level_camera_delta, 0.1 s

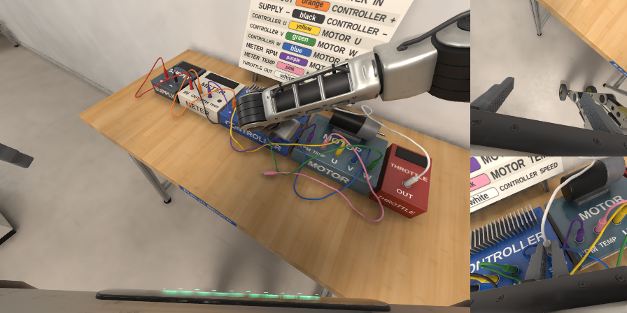R 155 386 390, 58 64 50, 66 0 -75, 11. L -420 269 196, 4 98 19, 98 0 -18, 110. Base. Head 2 54. Camera 484, 0 81 58, 100 0 0

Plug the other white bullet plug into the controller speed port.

R499503499504500496489 B500500500
